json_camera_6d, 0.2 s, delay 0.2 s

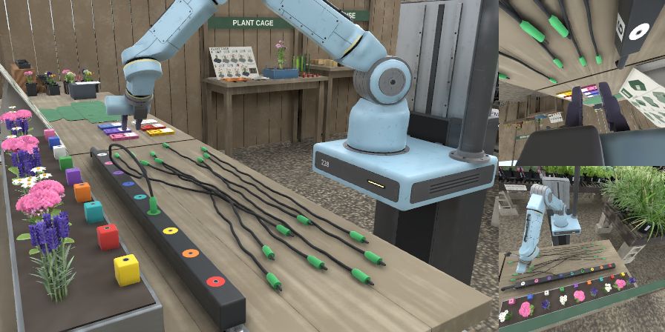R -300 -109 1153, -26 66 71, -91 8 -40, 24. Base. Camera 352, 0 -95 -30
{"arm": {"position": [-0.300, -0.109, 1.153], "rotation": [0.323, 0.747, -0.581, -0.911, 0.080, -0.405], "gripper": 0.024}, "base": [0.000, 0.000, 0.000]}

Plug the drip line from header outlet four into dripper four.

{"arm": {"position": [-0.316, -0.068, 1.196], "rotation": [0.390, 0.755, -0.527, -0.878, 0.133, -0.460], "gripper": 0.024}, "base": [0.000, 0.000, 0.000]}
